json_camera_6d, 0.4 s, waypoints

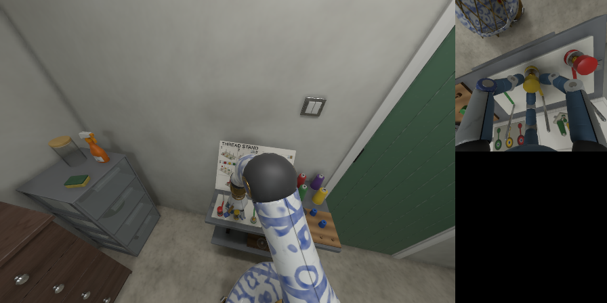R 48 304 760, 0 77 64, -42 -58 70, 30, tips 0 -22 145, 20 13 146, -21 12 146. Base. Camera 785, 0 -76 -65
{"arm": {"position": [0.048, 0.304, 0.760], "rotation": [-0.906, 0.275, -0.323, -0.424, -0.578, 0.697], "gripper": 0.030, "thumb": [0.000, -0.022, 0.145], "index": [0.020, 0.013, 0.146], "middle": [-0.021, 0.012, 0.146]}, "base": [0.000, 0.000, 0.000]}

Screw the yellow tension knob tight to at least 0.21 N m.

{"arm": {"position": [0.047, 0.304, 0.760], "rotation": [-0.274, 0.613, -0.741, -0.962, -0.174, 0.212], "gripper": 0.034, "thumb": [0.000, -0.025, 0.146], "index": [0.022, 0.013, 0.146], "middle": [-0.022, 0.013, 0.147]}, "base": [0.000, 0.000, 0.000]}
